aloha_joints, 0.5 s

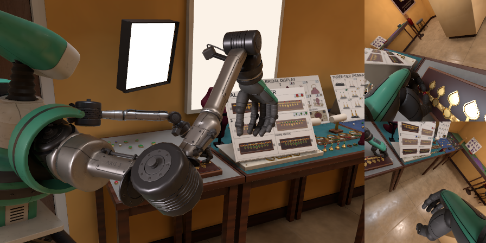R joints 126 85 -78 100 -88 102 -166, 419 -443 338, -19 0 -98, 98 0 -19, 36, tips 15 21 124, 21 72 125, 4 72 125, -12 73 122, -27 75 109. L joints 85 0 -77 35 87 -47 -23, 690 -60 26, 4 -5 -100, -64 77 -6, 1, tips 18 -34 107, 19 -57 109, 6 -44 68, -10 -41 60, -21 -41 54. Torso joints 220. Base. Camera -219 -862 600, 67 67 -31, 71 -70 2
[1.475, 0.008, -1.350, 0.602, 1.515, -0.817, -0.410, 0.02, 0.018, -0.034, 0.107, 0.019, -0.057, 0.109, 0.006, -0.044, 0.068, -0.010, -0.041, 0.060, -0.021, -0.041, 0.054, 2.194, 1.486, -1.369, 1.738, -1.533, 1.781, -2.891, 0.38, 0.015, 0.021, 0.124, 0.021, 0.072, 0.125, 0.004, 0.072, 0.125, -0.012, 0.073, 0.122, -0.027, 0.075, 0.109, 0.220, 0.000, 0.000, 0.000]

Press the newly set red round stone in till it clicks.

[1.486, 0.025, -1.350, 0.638, 1.505, -0.827, -0.378, 0.10, 0.018, -0.030, 0.106, 0.018, -0.064, 0.108, 0.006, -0.044, 0.070, -0.010, -0.041, 0.061, -0.021, -0.041, 0.055, 2.194, 1.486, -1.369, 1.738, -1.533, 1.781, -2.891, 0.38, 0.015, 0.020, 0.124, 0.021, 0.073, 0.125, 0.005, 0.072, 0.125, -0.012, 0.073, 0.122, -0.027, 0.075, 0.109, 0.220, 0.000, 0.000, 0.000]
